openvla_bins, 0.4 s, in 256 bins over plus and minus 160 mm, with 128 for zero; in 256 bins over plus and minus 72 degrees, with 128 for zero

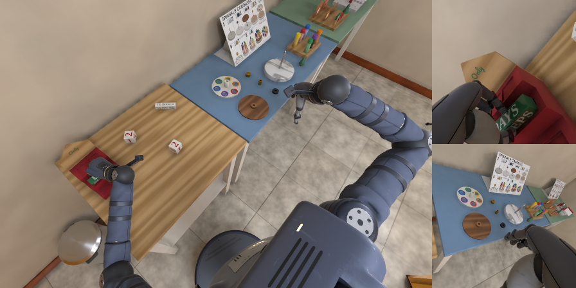R 279 -131 740, -2 49 87, 1 -87 49, 96, tips 15 -12 123, 21 106 124, 4 106 125, -13 107 122, -28 104 102. L -485 120 867, -49 46 74, 72 69 4, 12, tips 16 -28 124, 15 -65 125, 6 -45 63, -10 -43 56, -22 -42 51. Base. Camera 906, 2 -49 -87

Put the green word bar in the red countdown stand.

128 128 128 128 128 128 255 128 128 128 128 128 128 128 128 128 128 128 128 128 128 128 129 129 130 132 131 126 0 128 128 128 128 128 128 128 128 128 128 128 128 128 128 128 128 128 128
